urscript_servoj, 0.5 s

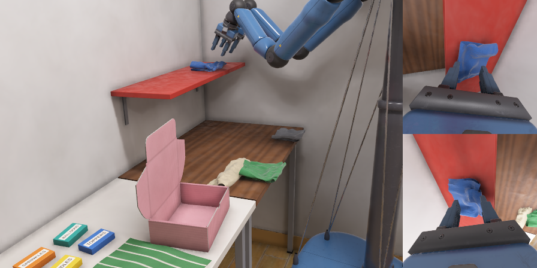R joints -10 39 97 6 -106 -87, 683 -89 461, 48 19 -86, -86 -12 -50, 47. L joints -22 40 96 -9 -106 -67, 667 19 460, 51 -4 -86, 86 12 50, 47. Torso joints 841. Base. Camera -285 1624 642, 53 -79 -31, -84 -54 -5
servoj([-0.1692, 0.6862, 1.6965, 0.1102, -1.8532, -1.5171]) # right
rq_move(127) # right
servoj([-0.3774, 0.6985, 1.6695, -0.1570, -1.8522, -1.1649]) # left
rq_move(128) # left
set_torso([0.841])
set_base([0.000, 0.000, 0.0000])

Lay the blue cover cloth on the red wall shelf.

servoj([-0.1694, 0.6965, 1.6699, 0.1103, -1.8414, -1.5178]) # right
rq_move(138) # right
servoj([-0.3793, 0.6994, 1.6688, -0.1578, -1.8526, -1.1634]) # left
set_base([0.000, 0.000, -0.0003])
